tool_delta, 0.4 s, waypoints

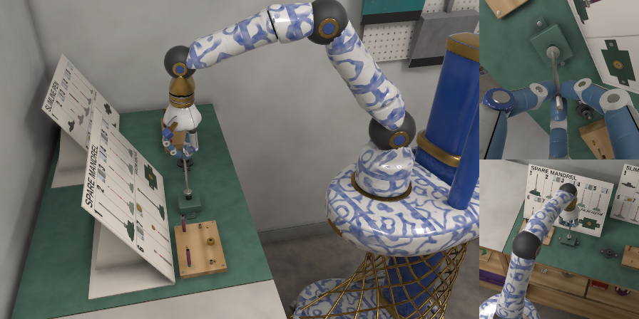R -155 618 947, -7 100 6, -69 -9 72, 5, tips 0 -11 146, 9 4 146, -9 5 146. Camera 797, -1 56 83, 100 2 0

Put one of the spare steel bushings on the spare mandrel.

R499495533467500501495t500502500i498498499m504499498
